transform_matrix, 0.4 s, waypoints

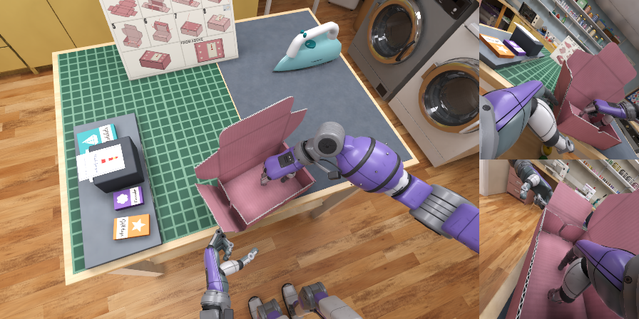R 431 10 17, 1 0 -100, 11 99 0, 28, tips 15 17 125, 15 76 126, 6 44 74, -10 40 66. L 301 166 60, 41 -87 -29, -89 -45 10, 53, tips 15 0 124, 15 -92 126, 6 -44 74, -10 -40 66. Base. Camera 222 236 719, 40 -19 -90, -32 -95 6
right matrix: -0.994 0.106 0.006 0.431 0.106 0.994 0.001 0.010 -0.006 0.002 -1.000 0.017; gripper: 0.028; thumb: 0.015 0.017 0.125; index: 0.015 0.076 0.126; middle: 0.006 0.044 0.074; ring: -0.010 0.040 0.066
left matrix: 0.214 -0.889 0.405 0.301 -0.215 -0.448 -0.868 0.166 0.953 0.099 -0.287 0.060; gripper: 0.053; thumb: 0.015 0.000 0.124; index: 0.015 -0.092 0.126; middle: 0.006 -0.044 0.074; ring: -0.010 -0.040 0.066
base: 0.000 0.000 0.000

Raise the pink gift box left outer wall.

right matrix: -0.994 0.105 -0.001 0.429 0.105 0.994 -0.003 0.009 0.000 -0.003 -1.000 0.009; gripper: 0.032; thumb: 0.015 0.014 0.125; index: 0.016 0.079 0.126
left matrix: 0.203 -0.964 0.169 0.317 -0.339 -0.232 -0.912 0.157 0.918 0.128 -0.374 0.075; thumb: 0.014 -0.001 0.124; index: 0.017 -0.094 0.126; ring: -0.010 -0.040 0.067
